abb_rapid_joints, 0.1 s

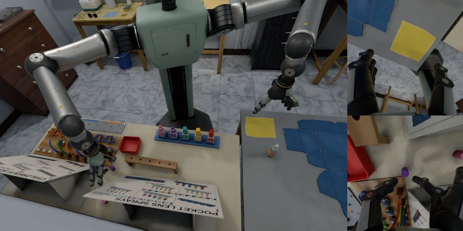R joints 110 59 -126 96 -70 7 148, 523 -412 817, 2 -1 -100, 92 -38 2, 31, tips 0 -25 145, 23 102 129, 0 24 147, -23 100 132. L joints 138 68 -141 121 -77 11 -131, 419 392 890, -1 1 -100, 4 -100 -1, 126, tips 0 76 145, 23 -74 147, 0 -74 147, -23 -74 147. Torso joints 649. Base. Camera 872 -58 1557, -61 -1 -79, 14 98 -12
T_ROB_R: MoveAbsJ [110.0,58.6,-125.7,96.0,-69.9,7.1,148.1], vmax, fine, tool0;
T_ROB_R: g_MoveTo 31.2;
T_ROB_R: Set_thumb [0.0,-25.2,144.8];
T_ROB_R: Set_index [23.0,102.4,129.1];
T_ROB_R: Set_middle [0.0,23.7,146.6];
T_ROB_R: Set_ring [-23.0,99.7,131.7];
T_ROB_L: MoveAbsJ [137.7,68.0,-141.0,121.1,-77.3,10.9,-130.7], vmax, fine, tool0;
T_ROB_L: g_MoveTo 126.1;
T_ROB_L: Set_thumb [0.0,75.7,144.9];
T_ROB_L: Set_index [23.0,-74.0,146.6];
T_ROB_L: Set_middle [0.0,-74.0,146.6];
T_ROB_L: Set_ring [-23.0,-74.0,146.6];
Set_torso [649.0];
Set_base [0.0,0.0,0.0];

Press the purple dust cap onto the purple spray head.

T_ROB_R: MoveAbsJ [109.1,58.2,-125.6,95.5,-69.0,6.6,147.9], vmax, fine, tool0;
T_ROB_R: Set_index [23.0,102.4,129.0];
T_ROB_R: Set_middle [0.0,23.8,146.5];
T_ROB_R: Set_ring [-23.0,103.7,127.8];
T_ROB_L: MoveAbsJ [137.7,68.0,-141.0,121.2,-77.3,10.9,-130.6], vmax, fine, tool0;
Set_base [0.2,0.0,0.0];
